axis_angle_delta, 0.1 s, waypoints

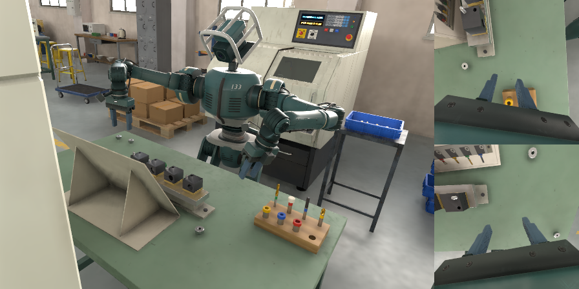R 439 -313 182, 0 -1 -100, 0 -100 1, 66. L 511 268 153, 1 -32 -95, -85 49 -18, 40. Base. Camera 1327 496 631, -84 -35 -41, -41 91 6

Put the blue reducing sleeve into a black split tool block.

right position: -0.1 0.0 0.0; rotation: 0.57 0.82 0.01 0.9
left position: 3.1 10.2 -3.0; rotation: -0.23 0.56 0.80 19.3
base: 0.0 0.0 0.0
